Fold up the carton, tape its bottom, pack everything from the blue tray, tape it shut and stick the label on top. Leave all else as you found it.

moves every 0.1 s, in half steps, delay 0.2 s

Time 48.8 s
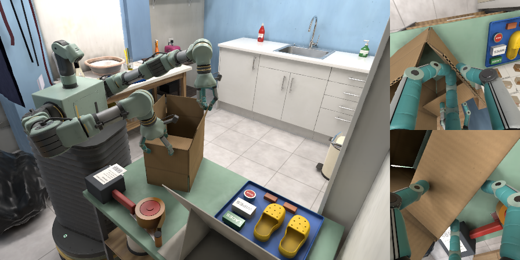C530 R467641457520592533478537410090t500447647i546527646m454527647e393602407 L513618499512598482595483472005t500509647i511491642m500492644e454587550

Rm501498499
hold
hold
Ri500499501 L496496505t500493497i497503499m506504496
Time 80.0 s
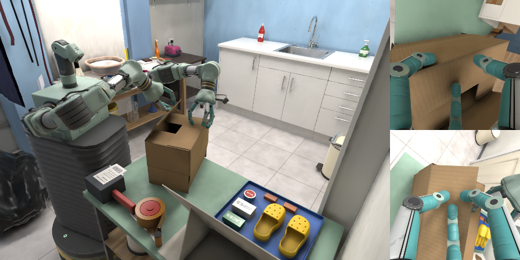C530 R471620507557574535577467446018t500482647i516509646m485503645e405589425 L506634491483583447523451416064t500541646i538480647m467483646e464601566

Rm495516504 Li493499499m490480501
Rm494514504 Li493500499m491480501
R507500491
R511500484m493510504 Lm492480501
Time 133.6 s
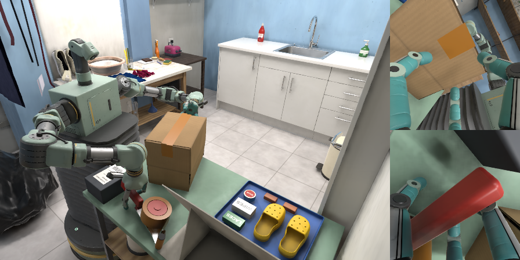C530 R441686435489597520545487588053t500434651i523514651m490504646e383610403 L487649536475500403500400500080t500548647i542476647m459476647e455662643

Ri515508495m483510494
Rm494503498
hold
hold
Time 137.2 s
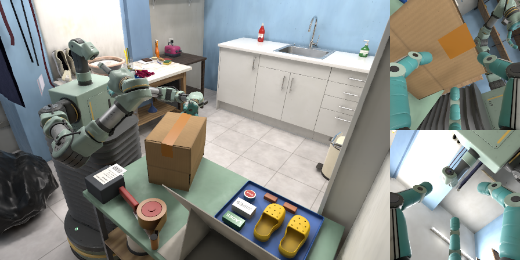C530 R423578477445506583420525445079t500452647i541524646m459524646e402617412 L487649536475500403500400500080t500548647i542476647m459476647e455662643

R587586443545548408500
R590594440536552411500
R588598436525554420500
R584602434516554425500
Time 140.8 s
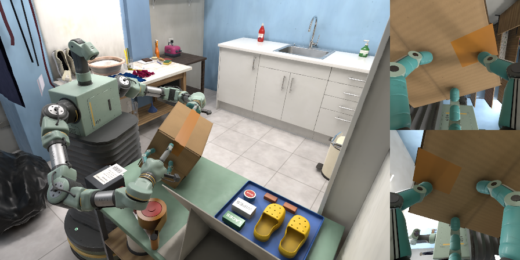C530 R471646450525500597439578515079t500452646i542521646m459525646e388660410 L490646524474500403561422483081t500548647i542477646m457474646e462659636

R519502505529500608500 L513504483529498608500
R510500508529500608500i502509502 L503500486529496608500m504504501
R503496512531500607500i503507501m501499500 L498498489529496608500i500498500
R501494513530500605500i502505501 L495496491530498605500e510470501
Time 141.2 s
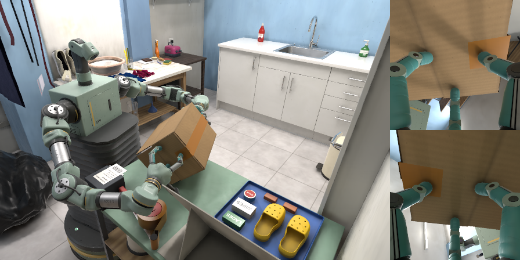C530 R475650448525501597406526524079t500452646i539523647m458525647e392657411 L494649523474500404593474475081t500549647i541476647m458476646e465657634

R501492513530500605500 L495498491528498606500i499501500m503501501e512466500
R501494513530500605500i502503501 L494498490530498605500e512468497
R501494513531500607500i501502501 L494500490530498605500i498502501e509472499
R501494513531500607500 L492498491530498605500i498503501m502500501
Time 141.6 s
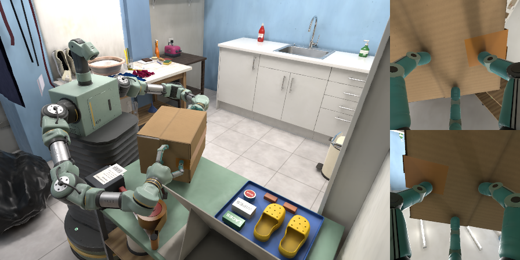C530 R475650448525501597410464523079t500452646i541526647m460524646e392655410 L494649522474499403590537476081t500549647i543474646m459478646e466652635

R501494513528500606500t500501501i501501501m497500501 L492498491530498605500m502499501
R501494513528500606500m496500501 L494498490530500605500
R501494513528500606500 L494498490528500606500i497503501m502498501
R500496512524502602500 L494500490533498599500m501498501
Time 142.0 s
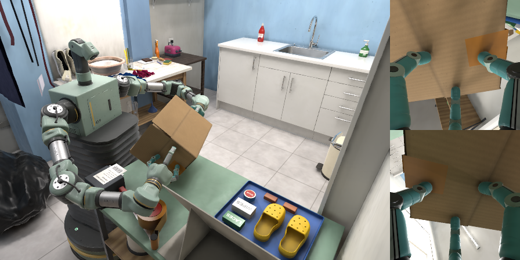C530 R475650448525500597447416514079t500451647i542525647m460523646e392652409 L494649523475500403552584486081t500549647i543475647m459478647e466647636

R500508507491506580500t500502500m495501501 L492512495549496564500
R499526503454506555500i500501501 L493530500570496524500i496503500m501498501
R498550501425504535500t500500499i501501500m495501501 L494552501584498492500i497503500m501497501
R498572501418502526500 L494572501584498480500
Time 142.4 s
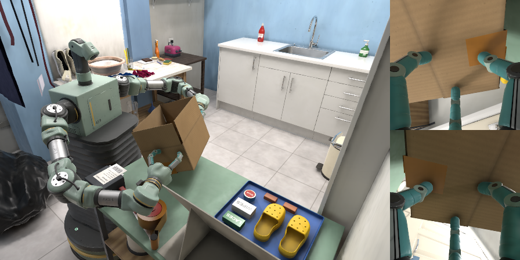C530 R475651448525507597498400508079t500452647i542525647m460523647e391649408 L495651523475507403505600506080t500548647i542476647m458478647e467642637

R499584505431500520500m495503501 L496582500570500481500m503495501
R501586506448500515500i502506501m496505501 L496584498552502485500i499497501
R501576509470500508500m496506500 L497578495532502491500m502493500
R501562509i504505501m497506500 L495570496i505501502m501494500
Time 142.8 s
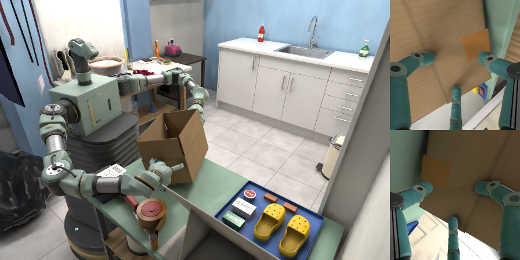C530 R474664446522549585512413547077t500452646i539522646m457519647e391639406 L495663525479548415511588546077t500548647i537476645m459478647e470627635

R497538502i504506501m498506500 L495540503i505499501m499494500
R495514491i504505502m500506501 L499514514m498495501
R494480482m501505501 L502482522504502500500i504498501m497496501
R492450475m501503501 L505452527i502499500
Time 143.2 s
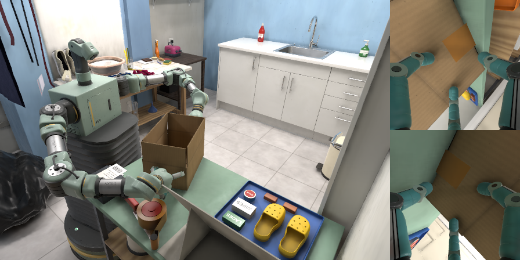C530 R474673445521556580514417554082t500452646i541525646m455524646e391640406 L495673526480556420514583554078t500548647i540477647m461474646e471627633

R489408474i499498499m503498500 L504410530i500499500m498503500
R490386476i498496499m503496499 L504386526m499504499e490448511
R493404484i498496499 L501404518i499500499
R495444491 L498444508
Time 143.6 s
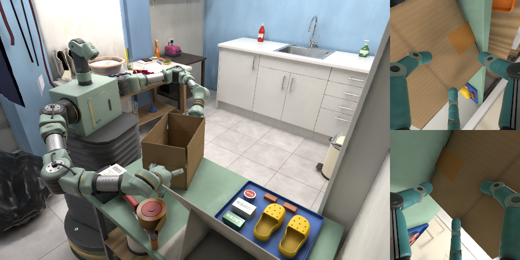C530 R473665441521557580514418555084t500452646i543527647m457527647e391636405 L496665530480557421514582556082t500548647i542476647m458473647e470624635

Ri499499500m500499500 Lm500501500
L500494500
hold
hold
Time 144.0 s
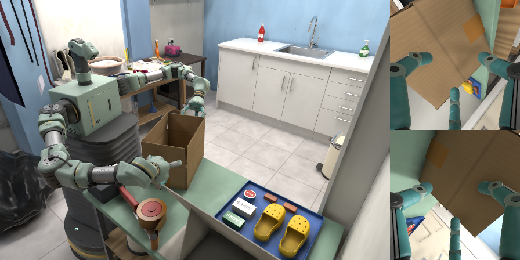C530 R473655440521557580514418555080t500452646i542524647m458524646e391630405 L496656532480558421514582556080t500548647i541476646m458476646e468618637

R497494502 L496494500
R497486502e507486503 L496486500e502490496
R497472502e508472505 L498472501e504476495
R497456499e508456505 L498456501e504458495
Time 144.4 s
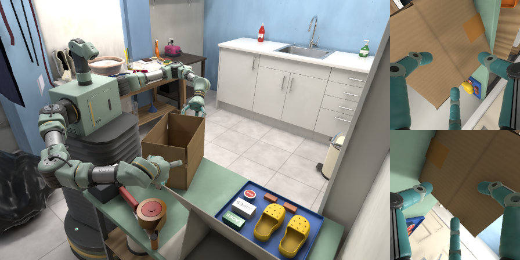C530 R473655440521557580514418555080t500452646i542524647m458524646e391630405 L496655532480557421514582556080t500548647i541476646m458476646e468618637

R497442499e508444505 L498442501e504444495
R496432500e509436504 L497432499e503436493
R497428502e509436504 L497428499e503438493
R497434502e509444504 L497436499e503444493
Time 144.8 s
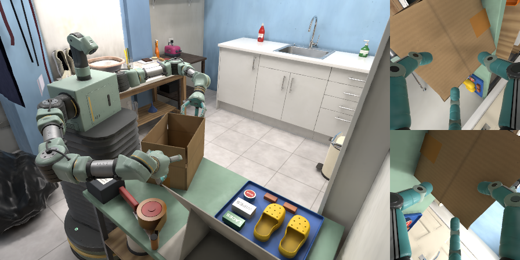C530 R473648439521557580514418555080t500452646i542524647m458524646e391623405 L497648532480557421514582556080t500548647i541476646m458476646e468612637

R498444501e509450504 L498446501e504452495
R498446501e509450504 L498446501e504450495
R498444501e509446504 L498444501e504448495
R497440502e508442505 L498440501e504442495
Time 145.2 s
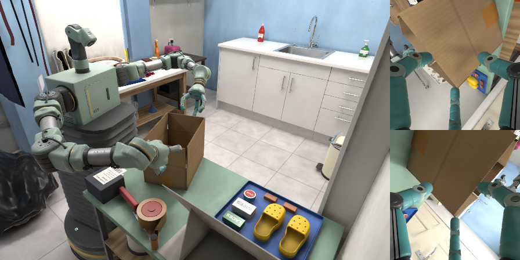C530 R473638439521557580514418555080t500452646i542524647m458524646e391614405 L497638532480557421514582556080t500548647i541476646m458476646e468602637

R497440502e508442505 L496440500e504442495
R497438502e508440505 L496438500e504440495
R497438502e509442504 L496438500e504442495
R498438501e509442504 L498438501e504442495
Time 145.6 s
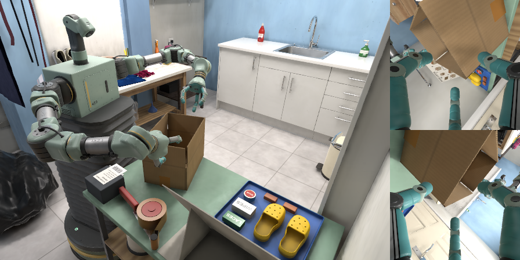C530 R473628440521557580514418555080t500452646i542524647m458524646e391604405 L497628532480557421514582556080t500548647i541476646m458476646e468593637

R498444501e508444505 L498444501e504444495
R498456501e508450505 L498454501e504450495
R497470502 L497470499e504468495
Le504486495
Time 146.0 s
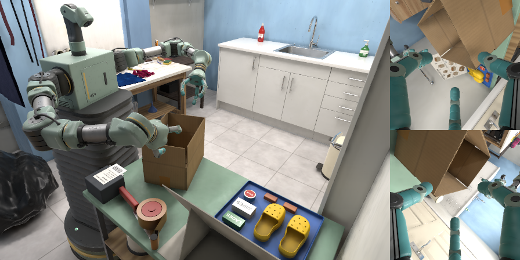C530 R473618440521557580514418555080t500452646i542524647m458524646e391594405 L497619532480557421514582556080t500548647i541476646m458476646e468583637

hold
hold
hold
R496496500
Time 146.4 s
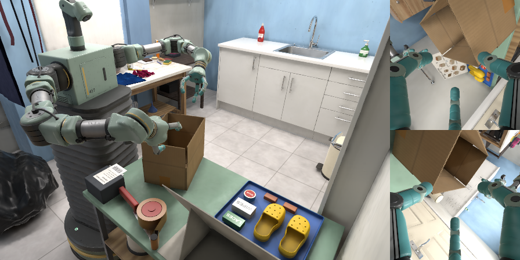C530 R473616440521557580514418555080t500452646i542524647m458524646e391590405 L497616532480557421514582556080t500548647i541476646m458476646e468579637

hold
R494496501500498500500t500497500i502501500m498501500 L496500505500502500500
R483490510507494503500 L490536518506512494500
R467482519516488507500 L480580537513526487500
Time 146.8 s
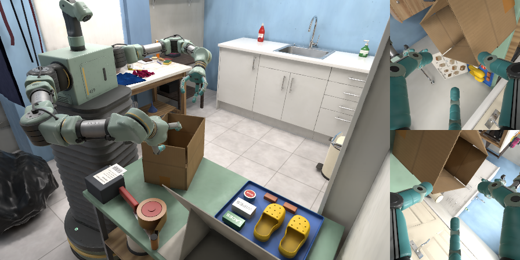C530 R473616440521557580514418555080t500452646i542524647m458524646e391590405 L497616531480557421514582556080t500548647i541476646m458476646e468579637

R454474528523484512500i501501500 L472618551518536483500
R448472531526482512500 L468632559521542481500
R447472532526480512500 L467636562522542482500e509528488
R445472533526480512500 L465634563522544482500e511524484
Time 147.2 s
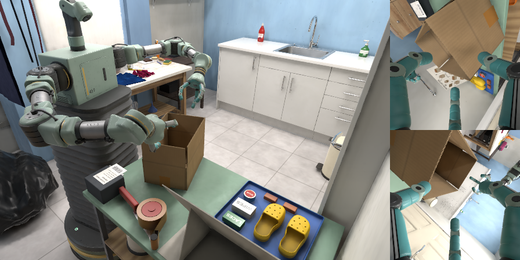C530 R468614442513551585514414549084t500450646i543525647m457525646e390591405 L493630537473564428528577558080t500548647i541476646m458476646e468582637

R444472531528480511500 L463630566520544486500e511526484
R444472531528480511500 L458626569517546490500
R446472530528480511500 L453624574516548493500
R446470530526480512500 L452622575518548494500
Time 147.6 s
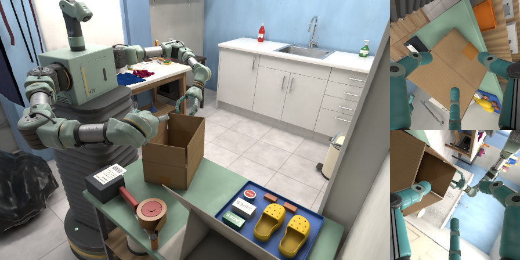C530 R459609448500538593516408537084t500449646i544525647m457525646e389592404 L488653548463575444549566557080t500548647i541476646m458476646e469586636

R446470527526478512500 L448620577516548495500
R445470525526478512500 L447618578513546499500
R445468525526476512500 L444614582513546502500
R444468524526476512500 L440612582512548505500
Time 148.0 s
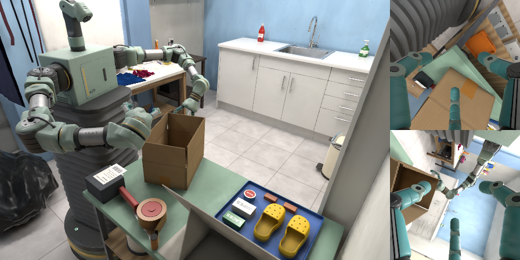C530 R450604452487523596519405525084t500449646i544525647m456525646e387595403 L480674561453580463565560547080t500548647i541476646m458476646e470592634

R443466522525474511500 L436610584511548507500
R444466519523474512500 L433608586510546508500e511544468
R444468519521472511500 L428604587511544510500e506552471
R445472521518472510500 L427602588509542511500e497564479
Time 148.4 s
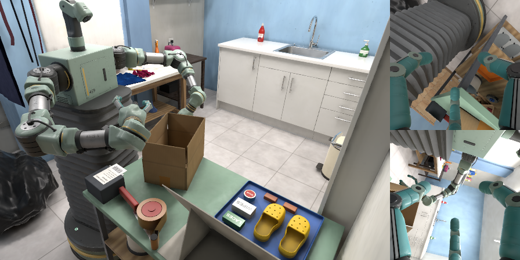C530 R440599456473507596523404514084t500449646i544525647m456525646e386598403 L469693576443580482574560531080t500548647i541476646m458476646e471600631

R448482526510470506500 L421600586508542514500
R449490532501466502500 L421598586508540514500
R451498539493464497500 L417598584506538515500e482580481
R454504539490464494500 L414596582506536515500e476580484
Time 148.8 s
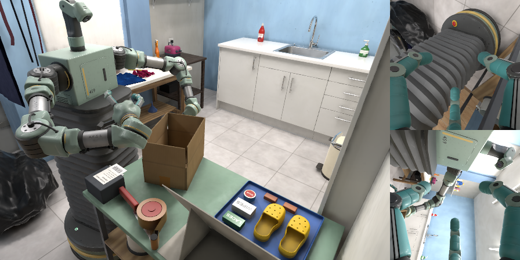C530 R431595459457497590526404509084t500449646i544525647m456525646e386599403 L457711591435576501575564516080t500548647i541476646m458476646e471609628

R468516536481470488500 L405596580506532515500
R484532533473476481500 L402594574505528513500
R499542529464482475500 L397592570507524512500
R505546527460484472500 L395592567507522512500
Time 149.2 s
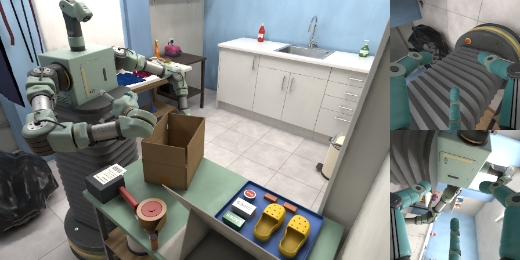C530 R424597465441505580519404521084t500449646i544525647m456525646e389599405 L442727605430569517571571503080t500548647i541476646m458476646e468623625

R510548524458486469500 L389590564508518509500e445590486
R516548519460488468500 L386588559508512509500
R522548513461490465500 L380584553508506505500
R525546506461492465500 L377580547509502504500
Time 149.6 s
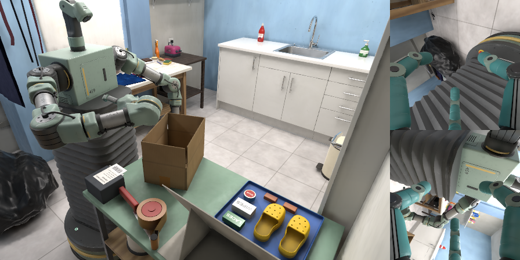C530 R426606469437532570502409542084t500449646i544525647m456525646e395595407 L425743616428563529565576498080t500548647i541476646m458476646e461637621

R532540502462492464500 L371576542512498500500
R537534496464492463500 L369572538513494499500
R544526492464492463500 L364568534514488496500
R548520488466492462500 L361562532515484494500
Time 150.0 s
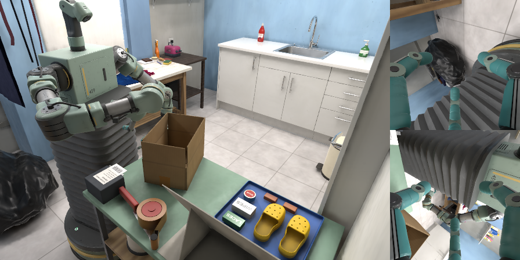C530 R431614470442558557482422561084t500449646i544525647m456525646e399589409 L404756624427559533563577502080t500548647i541476646m458476646e449651620

R552512485467492464500 L355556530518480492500
R554510484469492463500 L354550529520478490500
R555508483469494463500 L351544528523474488500
R556506481469494463500 L349536524525470487500
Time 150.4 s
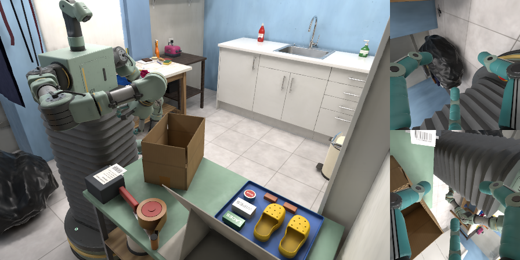C530 R439618467454579542464441572084t500449646i544525647m456525646e403582412 L381767629425558532565575515080t500548647i541476646m458476646e434662619

R556504481469494463500 L348528525527466486500
R558502480470492465500 L348522523529464485500
R558502480470492465500 L347514524533462485500
R558504480470492465500 L346504526537462485500
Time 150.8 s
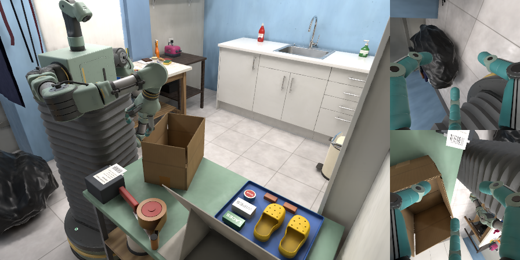C530 R450620464471593525451464579084t500449646i544525647m456525646e405577415 L356773633424559527565567537080t500548647i541476646m458476646e416669619

R558504480469492463500 L346498526539460484500
R553504480471492464500 L350496526537460485500
R540502485479494473500 L390496519528470488500
L437496512
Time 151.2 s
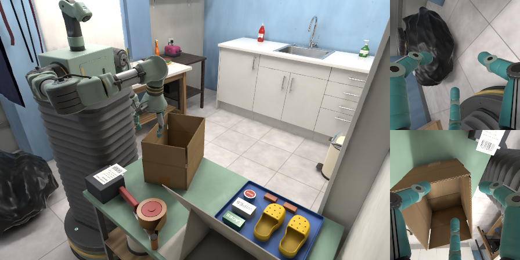C530 R460622460490599507443489581084t500449646i544525647m456525646e407573417 L331775637423560522558551563080t500548647i541476646m458476646e398672620

hold
L496498500
hold
hold
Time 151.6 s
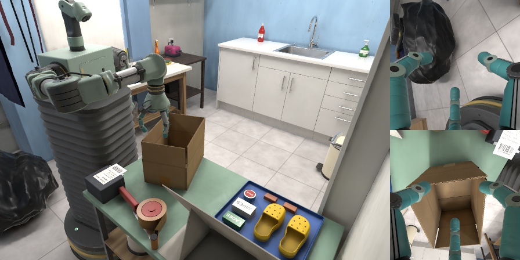C530 R465622458499600500440499580084t500449646i544525647m456525646e408572418 L320774639423561520553542573080t500548647i541476646m458476646e387672620

hold
hold
L501502497
hold
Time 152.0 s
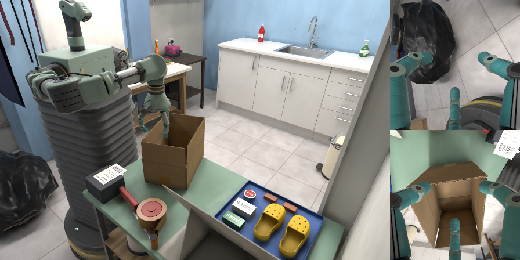C530 R465622458499600500440499580084t500449646i544525647m456525646e408572418 L320774639423561520553542573080t500548647i541476646m458476646e387672620

hold
L500500500
hold
hold
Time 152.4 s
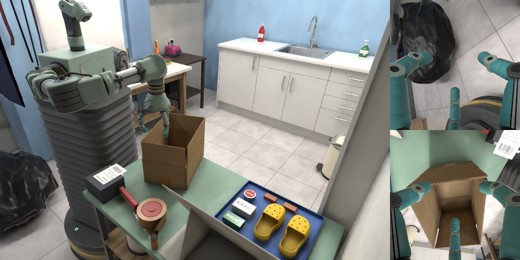C530 R465622458499600500440499580084t500449646i544525647m456525646e408572418 L320774638423561520553542573080t500548647i541476646m458476646e387672620

hold
B502506496
B505519488
B509535477
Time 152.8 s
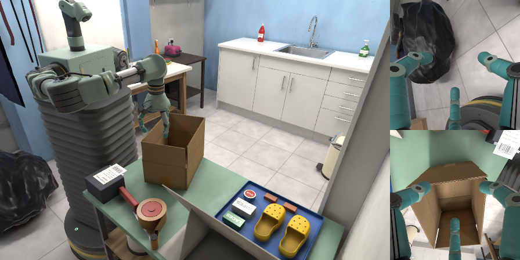C530 R465622458499600500440499580084t500449646i544525647m456525646e408572418 L320775638423561520553542573080t500548647i541476646m458476646e387672620

B512548470
B515555465
B516557464
B514552466
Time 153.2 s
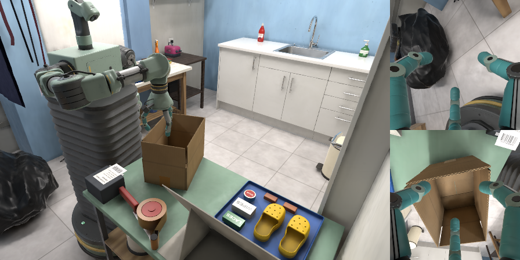C530 R468622463499600501446499584084t500449646i544525647m456525646e410572426 L336774653425561526558542570080t500548647i541476646m458476646e399672628

B511542473
B507528482
hold
B501502498
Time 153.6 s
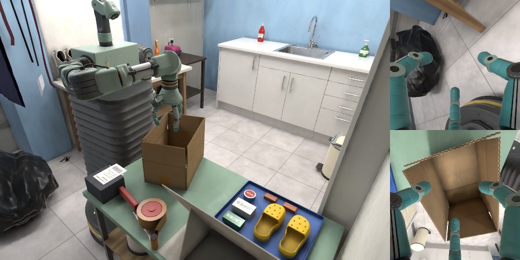C530 R476622471499600500453499588084t500449646i544525647m456525646e412572438 L360775671427561532564543564080t500548647i541476646m458476646e421672641

B500500500
B500502499
B501503498
B501505497
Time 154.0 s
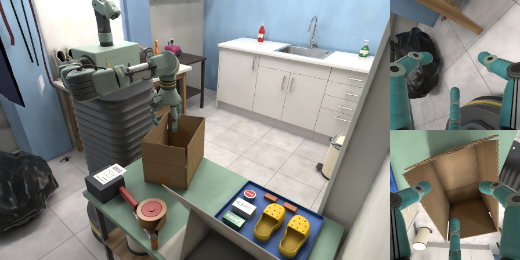C530 R474622469500600501454499589084t500449646i544525647m456525646e412572440 L361774671428561533564542564080t500548647i541476646m458476646e424672642

B501506497
B501506496
B502506496
B502508495
